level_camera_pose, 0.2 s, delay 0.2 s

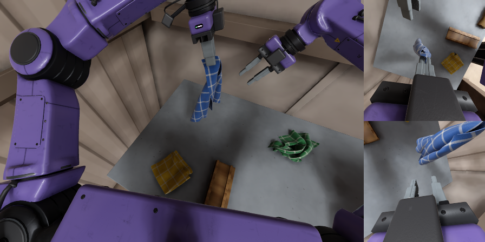R 231 291 386, -52 85 7, -68 -46 57, 34. L 88 223 373, 33 94 -10, -30 0 -95, 2. Base. Head 9 56. Camera 602, 0 83 56, 100 0 0
R558573347448585507432454557034 L522556343533594490470500405002 B500500500 E500500

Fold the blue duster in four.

R554579347434575504454456577034 L521552345523597495476501403003 E500499
